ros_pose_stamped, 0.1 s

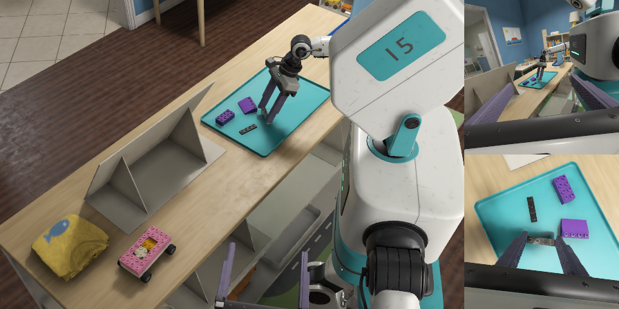R 375 -481 39, 34 18 -93, 47 -88 0, 62. L 281 225 303, 5 -100 -7, -100 -5 0, 128. Base. Camera 257 709 1099, 13 -67 -73, -98 -20 0
right_pose: {position: {x: 0.3752, y: -0.4812, z: 0.0391}, orientation: {x: -0.952, y: -0.238, z: -0.188, w: 0.045}}
right_gripper: {position: 0.0624}
left_pose: {position: {x: 0.2813, y: 0.2246, z: 0.3030}, orientation: {x: 0.530, y: -0.504, z: 0.493, w: 0.471}}
left_gripper: {position: 0.1280}
base: {forward: 0.0000, left: 0.0000, turn_left: 0.000}

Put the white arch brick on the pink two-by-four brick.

right_pose: {position: {x: 0.3768, y: -0.4687, z: 0.0751}, orientation: {x: -0.950, y: -0.246, z: -0.187, w: 0.047}}
right_gripper: {position: 0.0524}
left_pose: {position: {x: 0.2811, y: 0.2248, z: 0.3030}, orientation: {x: 0.530, y: -0.504, z: 0.493, w: 0.472}}
